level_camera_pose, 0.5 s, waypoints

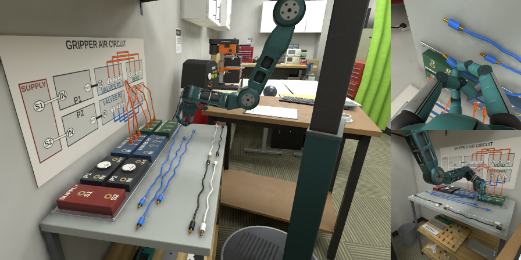R -64 416 1188, -28 89 36, -37 24 -90, 15, tips 0 29 104, 10 5 150, -7 4 149. Base. Camera 1350, 0 36 93, 100 0 0
R484604547472589536463524410015t500500500i500500500m500500500 B500500500

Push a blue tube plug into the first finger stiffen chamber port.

R481595546438578511449470420014i487493492m517490486
